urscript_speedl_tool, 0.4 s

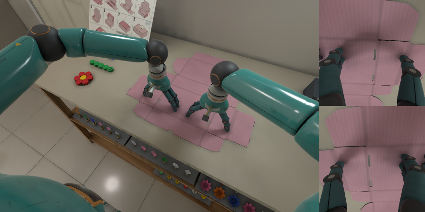R 158 543 319, 0 100 1, -87 0 49, 126, tips 0 -76 145, 12 74 146, -12 74 146. L -20 543 420, 1 100 1, -87 1 49, 126, tips 0 76 145, 12 -74 147, -12 -74 146. Base. Camera 1320, -4 81 58, 100 4 0

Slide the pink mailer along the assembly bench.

speedl(in_tool([0.126, 0.002, -0.001, 0.00, 0.00, 0.00]), a=5) # right
rq_move(16) # right
set_thumb([0.000, 0.000, 0.000]) # right
set_index([0.000, 0.000, 0.000]) # right
set_middle([0.000, 0.000, 0.000]) # right
speedl(in_tool([0.126, -0.001, 0.000, 0.00, 0.00, 0.00]), a=5) # left
rq_move(17) # left
set_thumb([0.000, 0.000, 0.000]) # left
set_index([0.000, 0.000, 0.000]) # left
set_middle([0.000, 0.002, 0.002]) # left
set_base([0.000, 0.000, 0.000])
